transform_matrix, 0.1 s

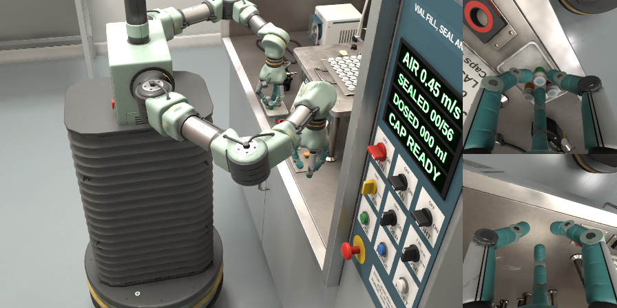R 449 -372 125, 0 0 -100, 27 96 0, 34, tips 0 -25 147, 22 13 147, -22 12 147. L 482 112 43, 0 0 -100, -100 9 0, 24, tips 0 20 147, 17 -10 147, -17 -10 146. Base. Camera -29 -1459 1093, 18 76 -62, 98 -22 1
right matrix: -0.964 0.265 0.002 0.449 0.265 0.964 0.000 -0.372 -0.002 0.001 -1.000 0.125; gripper: 0.034; thumb: 0.000 -0.025 0.147; index: 0.022 0.013 0.147; middle: -0.022 0.012 0.147
left matrix: -0.095 -0.995 0.000 0.482 -0.995 0.095 0.000 0.112 0.000 0.001 -1.000 0.043; gripper: 0.024; thumb: 0.000 0.020 0.147; index: 0.017 -0.010 0.147; middle: -0.017 -0.010 0.146
base: 0.000 0.000 0.000

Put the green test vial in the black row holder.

right matrix: -0.964 0.265 0.002 0.449 0.265 0.964 0.001 -0.371 -0.002 0.001 -1.000 0.126; middle: -0.021 0.013 0.147
left matrix: -0.094 -0.996 0.001 0.482 -0.996 0.094 0.000 0.112 0.000 -0.001 -1.000 0.040; gripper: 0.023; index: 0.017 -0.010 0.146; middle: -0.017 -0.010 0.147
